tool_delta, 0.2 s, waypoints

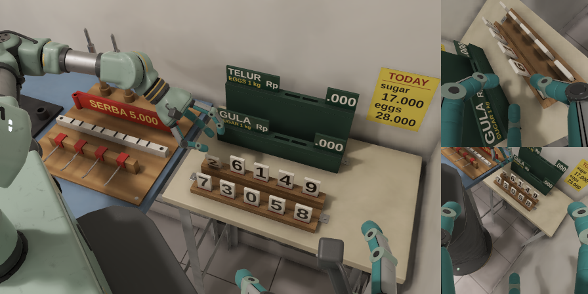R 86 422 176, -9 66 74, 98 21 -7, 142, tips 0 -82 147, 71 41 147, -71 41 147. L -58 695 672, 70 67 -25, -53 25 -81, 48, tips 0 32 147, 27 -16 147, -27 -16 147. Base. Camera 836, -4 74 67, 100 5 0

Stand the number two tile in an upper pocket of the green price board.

R499501499 L498503503497500482501t500501500i500500500m500500500 B500500500
